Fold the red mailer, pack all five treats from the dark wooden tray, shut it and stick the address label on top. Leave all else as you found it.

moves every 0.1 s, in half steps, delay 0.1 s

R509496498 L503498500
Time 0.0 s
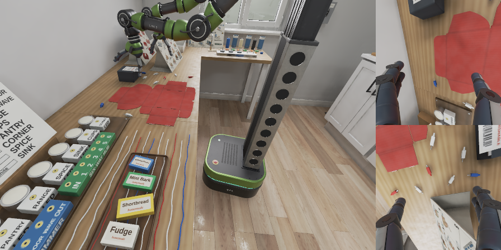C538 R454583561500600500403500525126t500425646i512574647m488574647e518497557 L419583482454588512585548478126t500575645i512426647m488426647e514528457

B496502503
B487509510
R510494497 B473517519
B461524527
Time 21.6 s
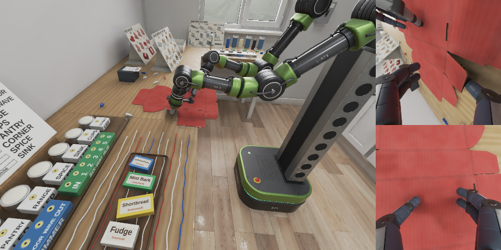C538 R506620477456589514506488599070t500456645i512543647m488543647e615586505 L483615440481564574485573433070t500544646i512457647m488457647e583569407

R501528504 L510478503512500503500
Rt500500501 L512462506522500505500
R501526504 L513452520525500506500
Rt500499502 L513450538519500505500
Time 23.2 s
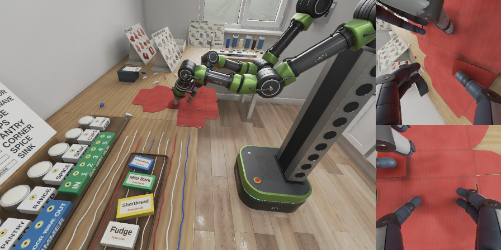C538 R506621477455589510505491599069t500457646i512543647m488543647e615586506 L487612462480558579483577439069t500543645i512457647m488457647e586570415

L497450436507500502500
Rt500496501 L495458417508500501500
L495480407510500503500t500501500
L501494402508498501500
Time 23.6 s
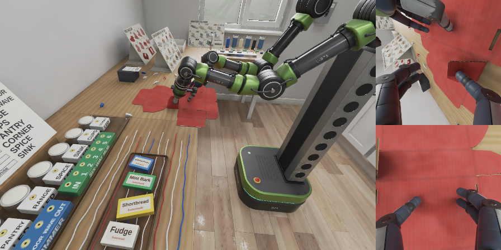C538 R506621477455589510505491599069t500456646i512543647m488543647e615586506 L487606454479556580483579441069t500544646i512457647m488457647e586571411

L542498418508480494500
Rt500495501 L591494438510460487500
L632488457512442480500
L652484466513434477500
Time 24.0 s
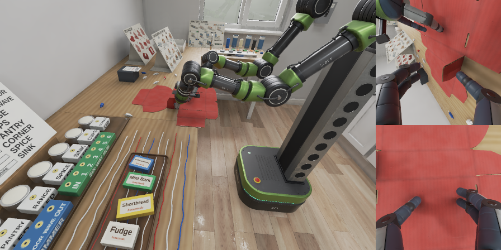C538 R506621477455589510505491599069t500457646i512543647m488543647e615586506 L491604441474553581489581443070t500544646i512457647m488457647e592577405

L656486471514430473500
L652492476519426472500
L637502483525424470500
L623510491529422469500
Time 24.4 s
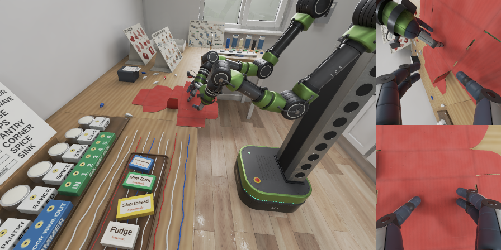C538 R506621477455589510505491599069t500456646i512543647m488543647e615586506 L513602436453552571518585450070t500544646i512457647m488457647e616591405

L612516496534422468500
Rt500494500 L604520499535420467500
L600522497535420467500
L595524501536420469500
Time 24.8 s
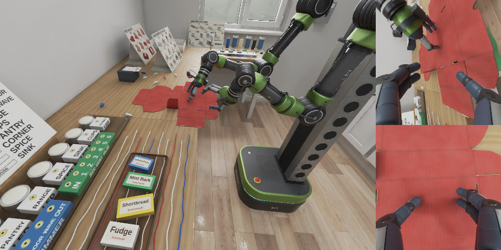C538 R506621477455589510506491599070t500456645i512543647m488543647e615586506 L532604434432551553550585483070t500544646i512457647m488457647e642597405

L587532510538420470500
Rt500495501 L576544522539422472500
L558566538540426473500
Rt500495502 L536582548537434476500
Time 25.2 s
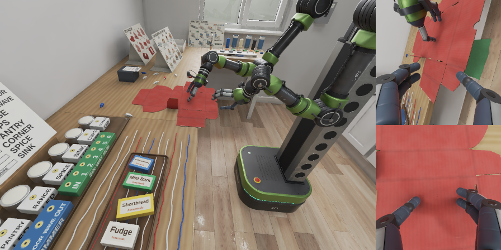C538 R506621477455589511506491599070t500456645i512543647m488543647e615586506 L545609436422554532561576523070t500544646i512457647m488457647e659597403

L485580548528452483500
L440560537
L432514523509486495500
L446468509508492497500
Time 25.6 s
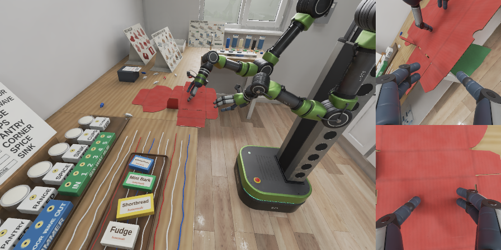C538 R506621477455589511506491599070t500456646i512543647m488543647e615586506 L545619442420557520559566547070t500544646i512457647m488457647e660597402

L460438501515490496500
L461424495522486495500
L447430494528480493500t500497500
L432440495532478492500t500495500
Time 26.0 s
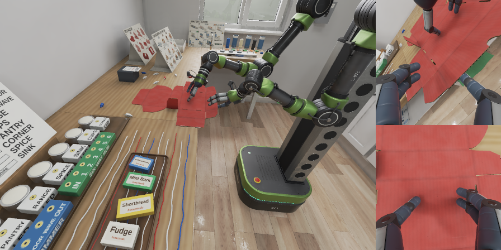C538 R506621477455589511506491599070t500456646i512543647m488543647e615586506 L538614443420557519557561554073t500548645i512457647m488457647e652598404

L419460495533476489500
L412480498530478486500t500494500
Rt500495500 L408502499522482485500t500494500
L410522502512488486500t500494500
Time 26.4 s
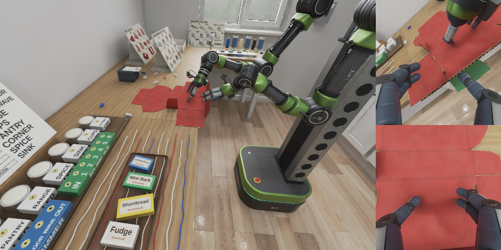C538 R506621477455589511506491599070t500455646i512543647m488543647e615586506 L526606442422559520553547571072t500546645i512457647m488457647e638597406

Rt500496500 L417542502504492486500t500494500
L430552502500496487500t500493500
L450546501498498491500
Rt500497501
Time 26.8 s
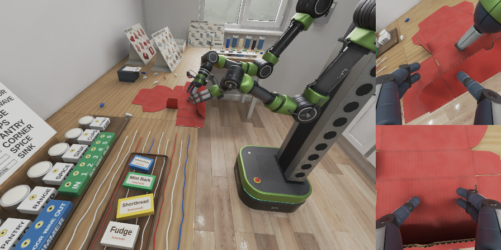C538 R505621477455588511506491599071t500455645i512543647m488543647e615586506 L516611443425564519554540574071t500545645i512457647m488457647e629595407

hold
Rt500498501 L483522495t500496502
L503500495496494508500
L525478493496494514500
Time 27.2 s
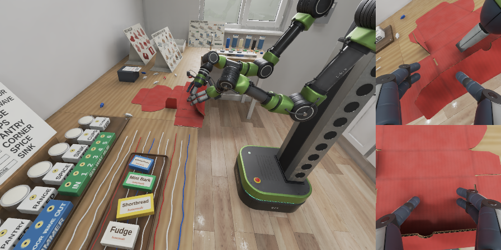C538 R506621477454588512508491599071t500454646i512543647m488543647e614586505 L515612443428566522556537574069t500543644i512457647m488457647e625594408

Rt500499500 L555466492494498518500t500496502
L581462489492502522500
L594472477488508520500t500498501
Rt500498501 L591486463485510517500t500500501
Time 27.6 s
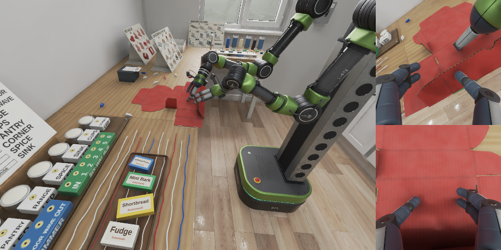C538 R505621477455589511507491599070t500455645i512543647m488543647e615586505 L520608442424562520553542574067t500541646i512457647m488457647e633596407

L564496465487510510500t500501500
L535500477492506506500t500503499
Lt500503499
Rt500499502 L505500496t500503499
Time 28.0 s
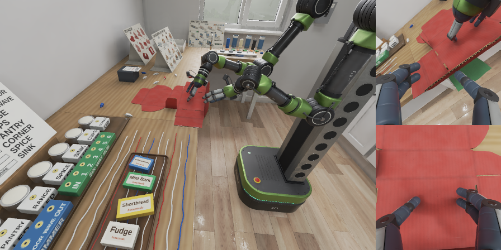C538 R505621477455588511507491599070t500455645i512543647m488543647e614586505 L531606437421557520553550568067t500541647i512457647m488457647e645598405

hold
hold
L499502496492524509500
L498504491481550518500
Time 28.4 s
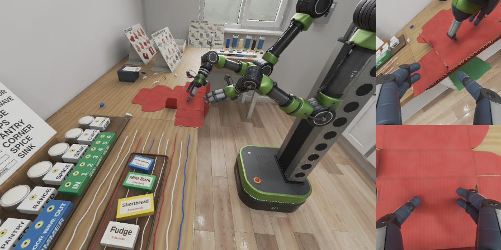C538 R505621477455588511506491599070t500456646i512543647m488543647e614586505 L532606437420557520553551568070t500544646i512457647m488457647e646598405

L497504487474572526500
L496502485472580530500
L496504485471584531500
L494504487471584531500
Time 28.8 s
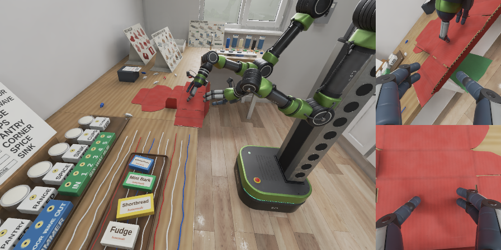C538 R505621477455588511506491599070t500456646i512543647m488543647e615586505 L532606435423551537563563544070t500544646i512457647m488457647e644597405

Rt500498500 L494504487472584532500
L494506489472584532500
L494508489475584536500
L497512492476584537500
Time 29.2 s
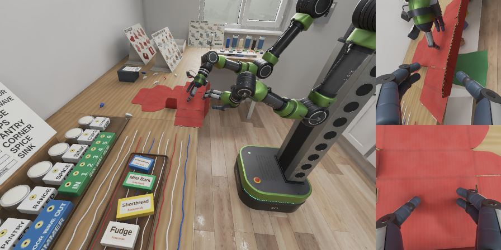C538 R505621477455588511506491599070t500456645i512543647m488543647e615586505 L531607434436547561562578505070t500544646i512457647m488457647e636597404

L498516494478584540500
L498520497480584542500
L497522500484584544500
L493522501485580542500
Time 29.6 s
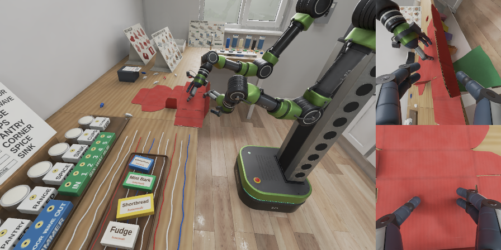C538 R505621477455588511507491599070t500456645i512543647m488543647e615586505 L531609433459544580540587472070t500544646i512457647m488457647e628595402

Rt500499501 L474510506489568537500
L453494512492552532500
L441482526494542528500
L442476543496538527500
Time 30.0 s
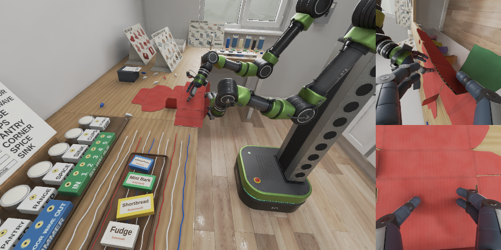C538 R505621477455588511507491599070t500456645i512543647m488543647e615586505 L528611434482543588507590457070t500544646i512457647m488457647e620592401

L459478561497536525500
L479482573497536525500
L504492579499530521500
L524500578498522517500t500498500
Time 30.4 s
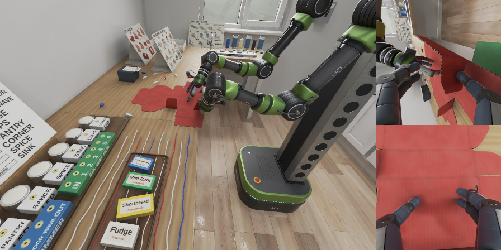C538 R505621477455588511506491599070t500456645i512543647m488543647e615586505 L521607443496544590484589456071t500545646i512457647m488457647e610588404

Rt500498502 L543510570500514510500
L553516557
L543514538
L527510522
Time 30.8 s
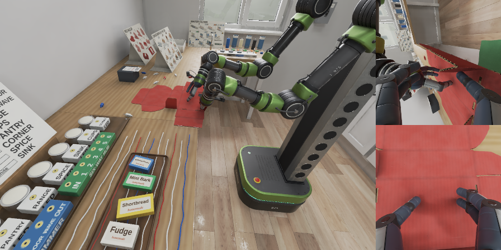C538 R505621477455588511506491599070t500456646i512543647m488543647e615586505 L526608452500544590476587457070t500544646i512457647m488457647e614590406

hold
L499502498
Rt500498500 L473492476502498499500
L446484445500496497500
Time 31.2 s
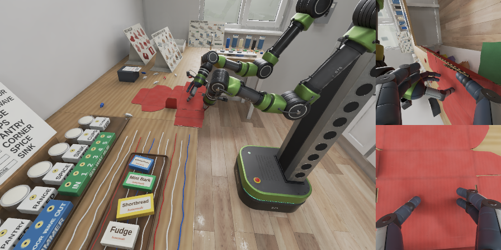C538 R505621477455588511506491599070t500456646i512543647m488543647e615586505 L529609455500544590475587458069t500543646i512457647m488457647e617591407

L439484410501488492500
L451490391500482487500
Rt500499501 L472498410t500501500
L488500446499490493500
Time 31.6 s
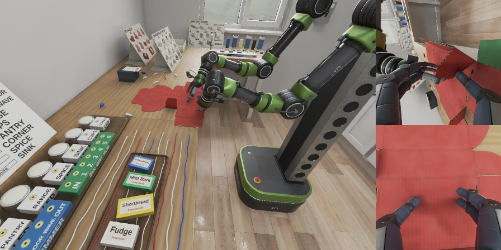C538 R505621477455589511506491599070t500456645i512543647m488543647e615586505 L522607444498543590480588457069t500543646i512457647m488457647e610588403

L497500477
hold
L499500498
hold
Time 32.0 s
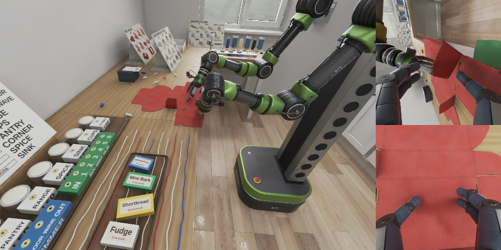C538 R505621477455588511507491599070t500456645i512543647m488543647e615586505 L520607437495543590485589456070t500544646i512457647m488457647e609588401

hold
L455502495502494512500t500496500i500504500m500504500
L409502488506490523500t500488500i500512500m500512500
L369502484507486535500
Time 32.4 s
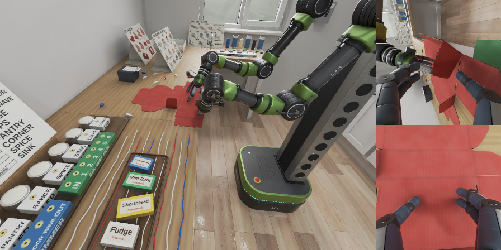C538 R505621477455588511507491599070t500456645i512543647m488543647e615586505 L519607437494543590484589456069t500544646i512457647m488457647e609588401

L354504483509486537500t500496499i500503499m500503499
L349508493507486535500t500485496i500512497m500512497
L348514508505488529500t500495499i500504499m500504499
L354520532503490520500t500486497i500511498m500511498
